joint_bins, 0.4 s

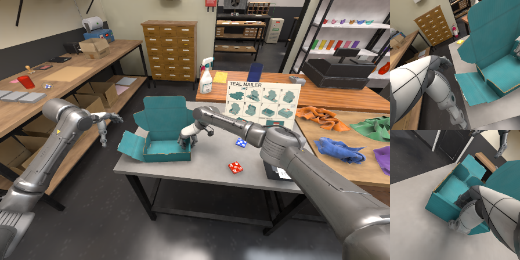R joints 67 16 -66 57 98 -58 -55, 690 70 30, 1 1 -100, -10 99 0, 22, tips 16 33 133, 24 71 134, 6 71 134, -11 71 131. L joints 19 47 -3 112 47 -83 31, 628 407 172, 0 -19 -98, -100 -3 1, 104, tips 7 27 126, 25 -131 122, 7 -132 122, -12 -132 119. Torso joints 808. Base. Head 3 42. Camera 136 6 663, 74 4 -68, 5 -100 0

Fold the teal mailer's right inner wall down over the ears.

128 128 128 128 128 128 128 14 128 131 126 128 126 127 128 127 128 128 127 127 128 128 128 127 128 129 127 255 128 128 128 128 128 128 128 128 128 128 128 128 128 128 128 128 128 128
